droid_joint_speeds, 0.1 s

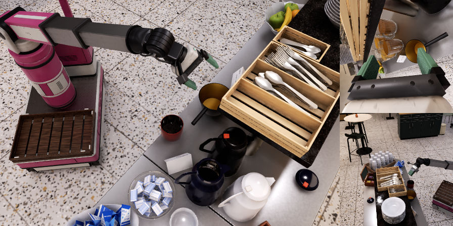R joints -51 110 206 244 20 -62 41, 567 861 302, 22 75 -62, 24 -66 -71, 93. Camera 1108 695 950, -53 5 -85, 10 99 0

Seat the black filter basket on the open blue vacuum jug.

[-0.02, -0.08, -0.022, -0.024, -0.19, 0.01, -1.53, 0.44]
